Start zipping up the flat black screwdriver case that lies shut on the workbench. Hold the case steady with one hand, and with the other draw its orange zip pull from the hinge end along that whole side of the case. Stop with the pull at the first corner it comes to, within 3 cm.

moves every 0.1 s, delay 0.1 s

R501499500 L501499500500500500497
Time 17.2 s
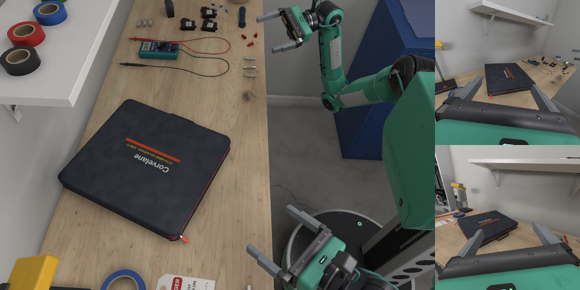C554 R538655471406511467465474590110e622735484 L527653316430518569571508570110e591728247

R498500498 L499500501500499499500
R493502494500499499500 L495500502499498498493
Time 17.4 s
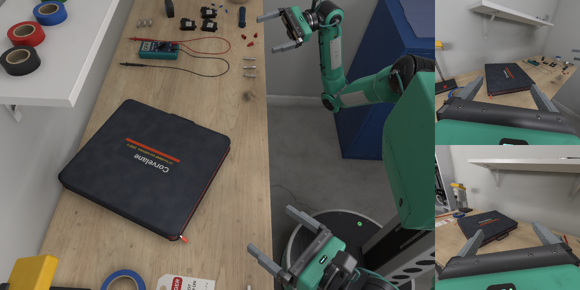C554 R538655471406511467465474590110e622735484 L527653316430518569571508570107e591728247

R483506489500497496500 L487503505497496495500
R472511483501495494500 L478506508495493491491
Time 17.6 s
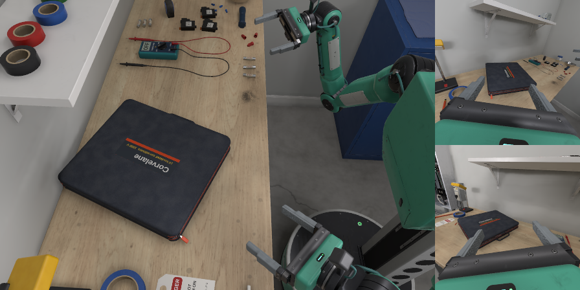C554 R536656469407513466464474589110e621735484 L525653316429520567570507571100e589727247

R464514479501494493500 L473511511495492489500
R460516478501494493500e476492500 L473516513494491489490
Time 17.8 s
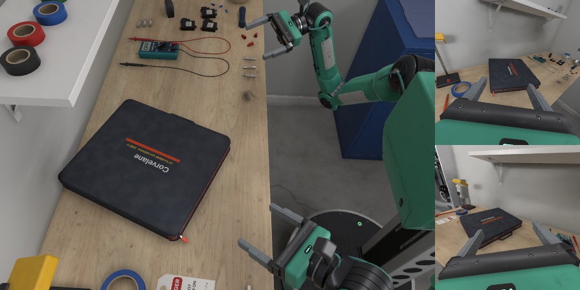C554 R528659465409518462458476588110e619733485 L519655319427528562566505575091e584723246

R458518476501494493500e473492497 L475520513494492490500
R458519476501494492500e472491497 L477523512495493491491
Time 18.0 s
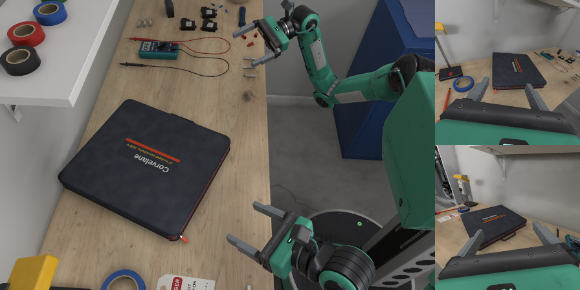C554 R519663460412523458453478585110e614731486 L513659322426537556561503579081e578720248

R458519477501494492500e471491495 L479526512496493491500
R458520478501494493500e471491492 L481528512496493492491
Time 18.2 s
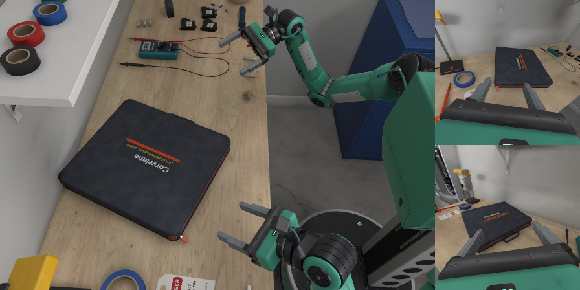C554 R509667455416529454448480583110e608729485 L508665324426544550557501582072e574719251

R458521478501494493500e470491490 L482529511496494493500
R459521479501494493500e469491488 L484530510497495494491
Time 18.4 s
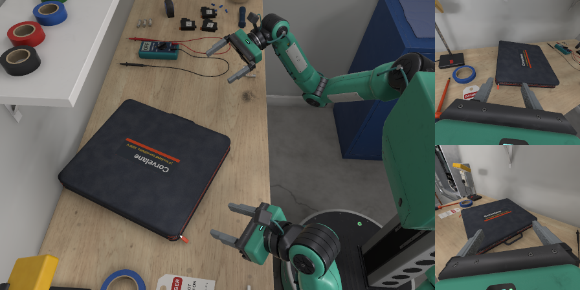C554 R499672450420534451443483580110e601727484 L503672327426550545553501585063e572719254

R459521479501494493500e469490486 L486531509497496494500
R458521479501495493500e469489484 L487532508498496495491
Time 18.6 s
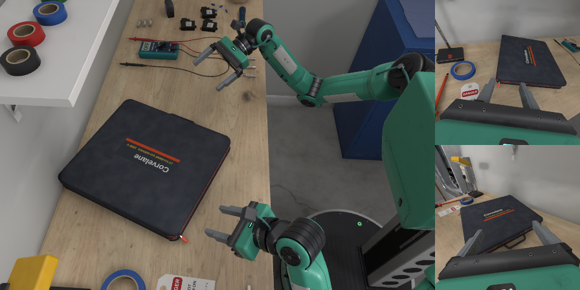C554 R490677446424538447438485577110e595725481 L499679329427555541550500587054e572720256

R458522479501495493500e469489483 L488533508498497496500
R459523480501495493500e469488482 L489534507498498497500
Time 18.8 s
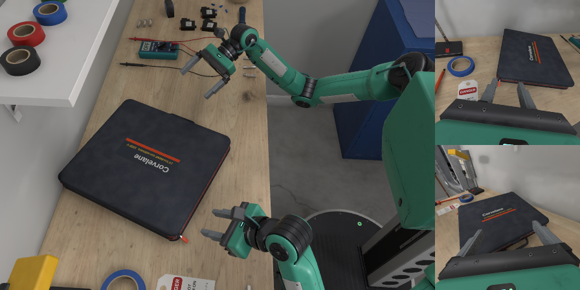C554 R481682441429543444435488575110e588723478 L496686331428558538547500588045e572722258

R459524481501495494500e470487480 L489534505499498498500
R460524481501495494500 L490533504499498498500
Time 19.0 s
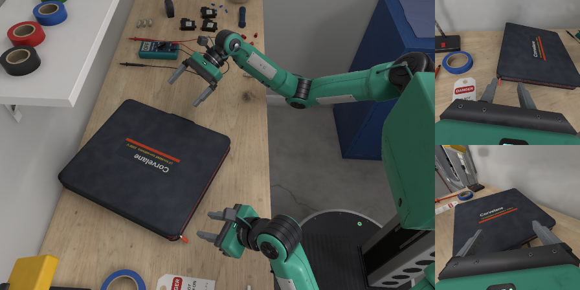C554 R471688437434547442431492572110e582720474 L493694333429560536546500589045e574725260

R462524481501495494500 L491533503
R463524483500496495500 L492531501
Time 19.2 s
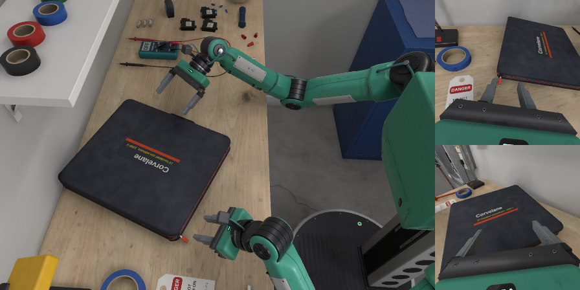C554 R463693433438550439428495569110e576717470 L490701333430562535545500590045e576727261

R468522485500497496500 L493528498500499499500
R473519487501498497500 L494524496
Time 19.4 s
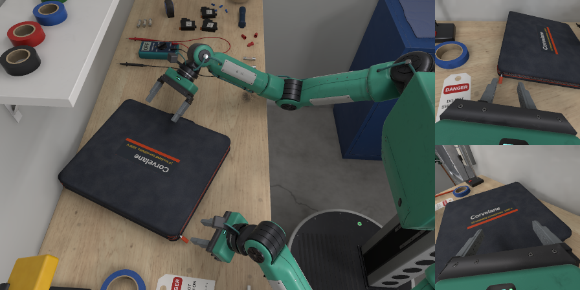C554 R454699429442553438425497567110e570713466 L488708333430562535544500590045e579729261

R479516490501498498500 L496519496
R484513491500499498500 L497514496
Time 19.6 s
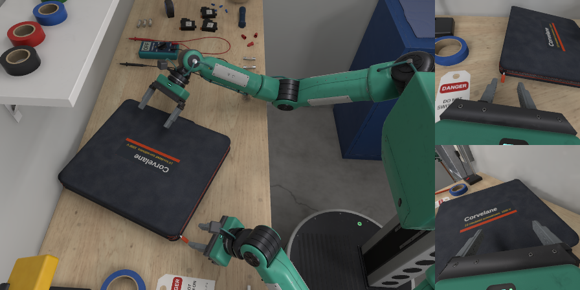C554 R449703427445555437424499565110e566710463 L487713333430562534544500590045e581731260

R490510494 L498509496
R494506497500500500500e493496490 L499505497
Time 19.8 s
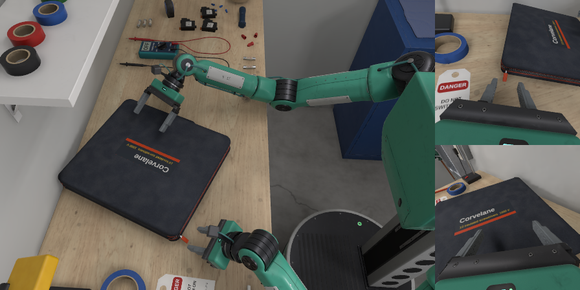C554 R446706425446555436424500565110e563708460 L486716332430562534544500590045e583732260

R497503498 L500502498
R500500499
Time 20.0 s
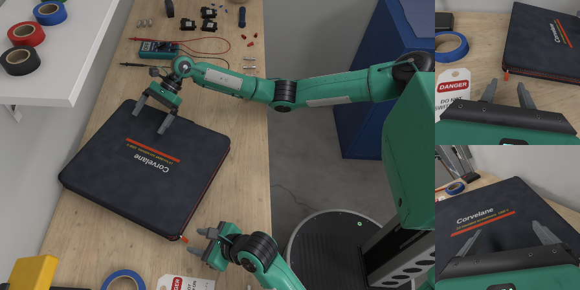C554 R444708425446555436423500564110e562707458 L485717331430562534544500590045e584732259

hold
hold
hold
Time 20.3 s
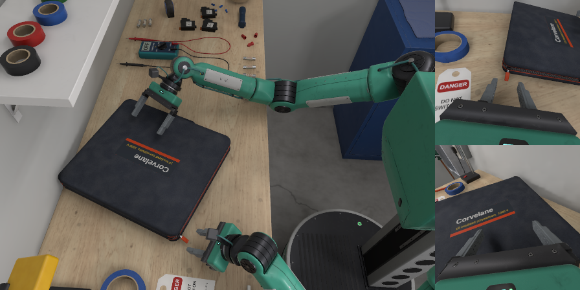C554 R444708424446555436424500565110e562707458 L485717331430562534544500590045e584732259

hold
R501498500
R502497500 L502498500
hold
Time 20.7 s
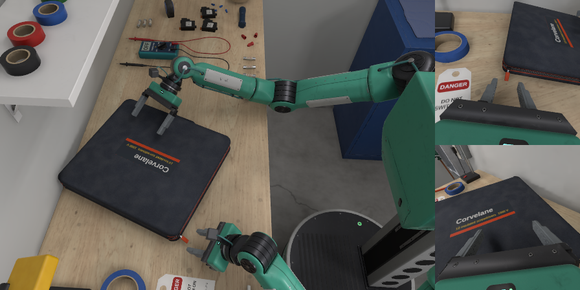C554 R444708424446555436424500565110e562707458 L485717331430562534544500590045e584732259

hold
hold
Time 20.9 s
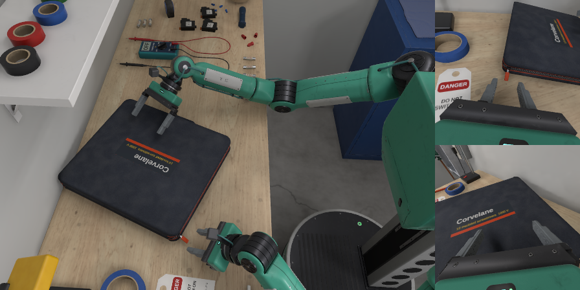C554 R444707424446555436424500565110e562707458 L486717331430562534544500590045e584732259

R501505500 L496503502500500500517
R501511500 L491507504
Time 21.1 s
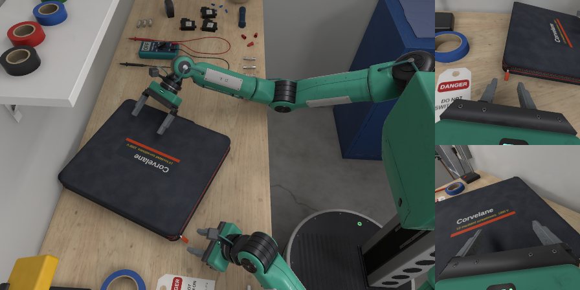C554 R444707424446555436424500565110e562707458 L485717331430562534544500590045e584732259

R501514500 L487510505499500501500
R501513500 L486510506499501501469
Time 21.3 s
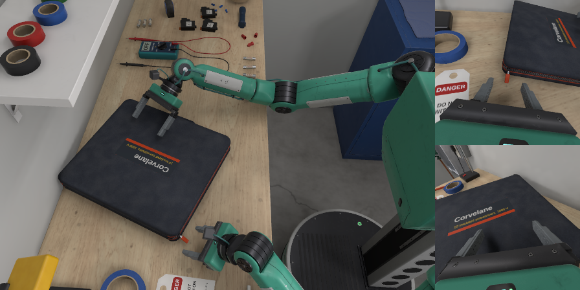C554 R444711425446555436424500565110e562708458 L483719332430562534544500590062e584732260

R502510500 L488509506
R502509500 L491507504500500500474
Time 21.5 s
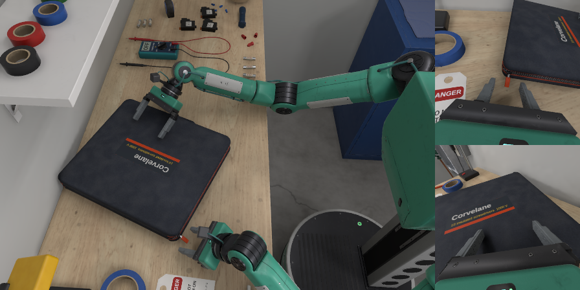C554 R444713425446555436424500564110e563709458 L479722333430562534544501590044e582732262

R501511500 L494505503
R500511500 L496503502
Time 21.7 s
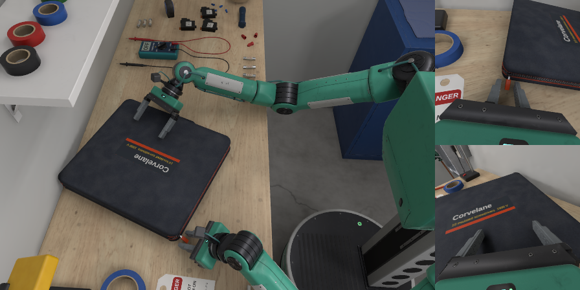C554 R445713424446554435424501565110e563710458 L478723334430562534544501590028e582732263

R500512500
R500512500503500499500
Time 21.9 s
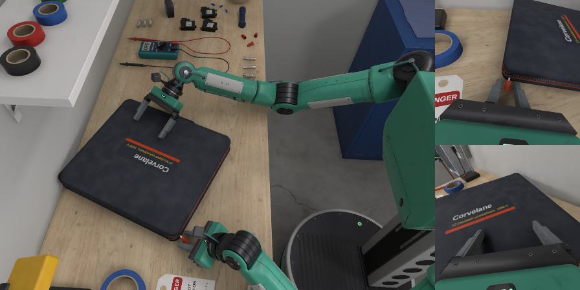C554 R445713424446553435424501565110e563710458 L477724334430562534544501590028e581732264

L500500501500500500472
hold
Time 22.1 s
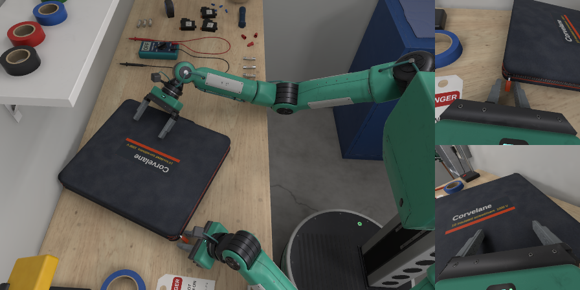C554 R445713424446554435424501565110e563710458 L477724334430562534544501590018e581732264

hold
hold
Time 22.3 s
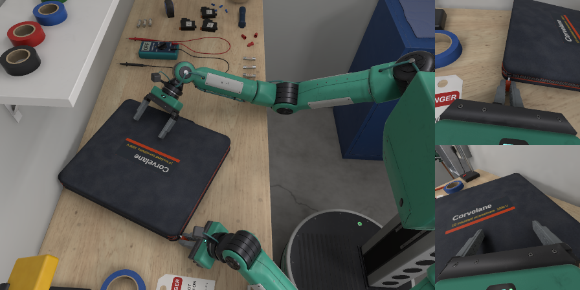C554 R445713424446553435424501565110e563710458 L477724334430562534544501590010e581732264

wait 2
L501500502
L502500505
L506499512
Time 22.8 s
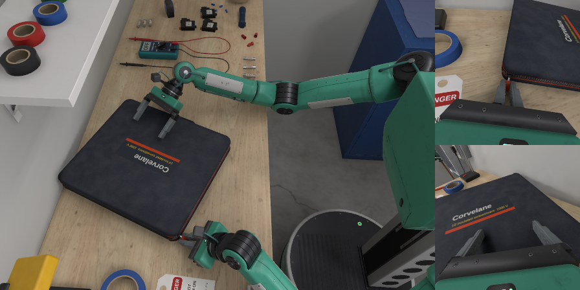C554 R445713424446553435424501565110e563710458 L477724335430562534544501590010e581732264

L509499519
L513499526
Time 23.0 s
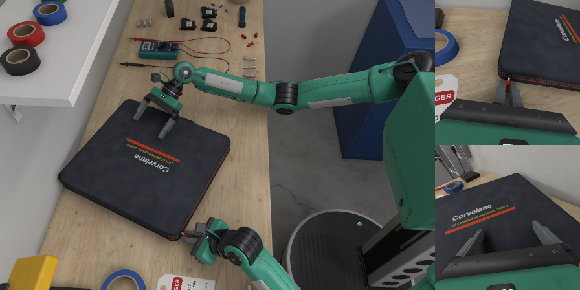C554 R444713424446553435424501565110e563710458 L479724338430562534544501590010e581733265

L517499534
L519499539
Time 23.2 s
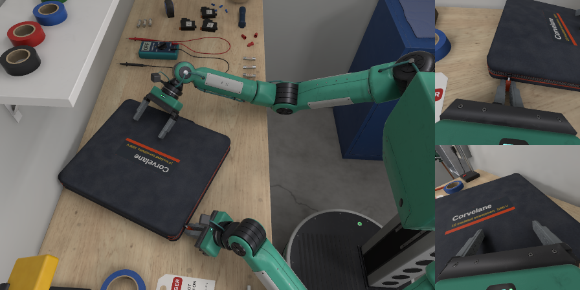C554 R444713424446553435424501565110e563710458 L481724344430562534544501590010e581734268

L519498540501500500500
L519498540
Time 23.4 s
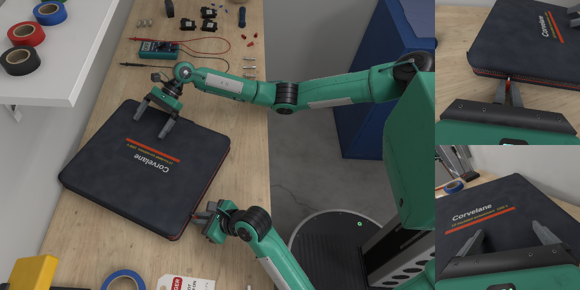C554 R445713424446553435424501565110e563710458 L486724352429562534544501590010e580736273

L519497541
L519497540
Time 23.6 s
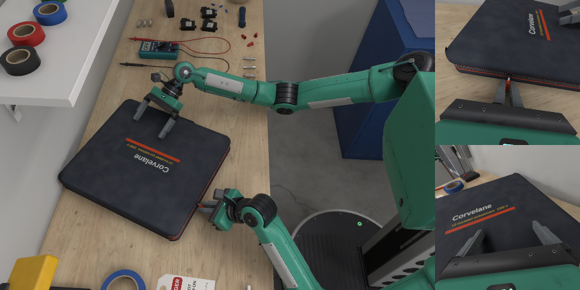C554 R445713424446553435424501565110e563710458 L490724361430563534543501590010e580737278

L519497538
L520498539499502501500
